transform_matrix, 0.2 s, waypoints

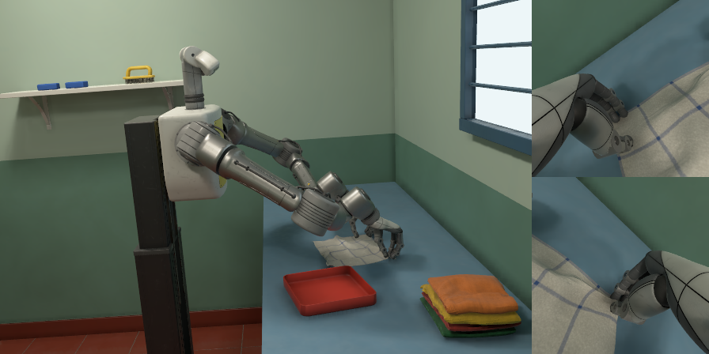R 661 -47 816, 2 1 -100, 97 23 2, 0, tips 17 44 134, 25 59 135, 7 60 135, -11 55 131. L 615 165 818, 2 1 -100, -98 -19 -2, 30, tips 15 -27 134, 25 -74 135, 7 -74 135, -11 -75 131. Base. Camera 297 -1704 1482, -2 98 -22, 100 0 -7
right matrix: -0.229 0.973 0.022 0.661 0.973 0.229 0.011 -0.047 0.006 0.024 -1.000 0.816; gripper: 0.000; thumb: 0.017 0.044 0.134; index: 0.025 0.059 0.135; middle: 0.007 0.060 0.135; ring: -0.011 0.055 0.131
left matrix: 0.188 -0.982 0.020 0.615 -0.982 -0.188 0.008 0.165 -0.004 -0.021 -1.000 0.818; gripper: 0.030; thumb: 0.015 -0.027 0.134; index: 0.025 -0.074 0.135; middle: 0.007 -0.074 0.135; ring: -0.011 -0.075 0.131
base: 0.000 0.000 0.000

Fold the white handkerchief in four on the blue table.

right matrix: -0.229 0.973 0.022 0.661 0.973 0.229 0.011 -0.047 0.005 0.024 -1.000 0.816; index: 0.024 0.058 0.134; middle: 0.007 0.059 0.135
left matrix: 0.188 -0.982 0.020 0.612 -0.982 -0.188 0.008 0.165 -0.004 -0.021 -1.000 0.821; gripper: 0.031; thumb: 0.015 -0.026 0.134; middle: 0.007 -0.073 0.135
